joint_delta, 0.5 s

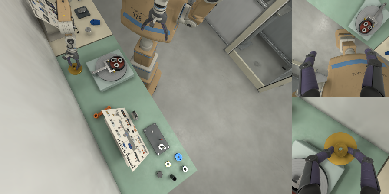R joints 99 46 -122 86 -48 -10 -134, 525 -395 177, 41 -4 -91, -11 -99 0, 29, tips 0 -22 145, 0 23 146. L joints 154 10 -99 99 -84 63 -94, 262 111 532, 0 0 -100, 0 -100 0, 126, tips 0 75 146, 0 -74 147. Torso joints 659. Base. Camera 831 237 1144, -31 -3 -95, -39 91 10

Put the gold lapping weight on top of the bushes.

R574471538803339396802485t500528487i500460479 L498501501501501498502500 B500500500
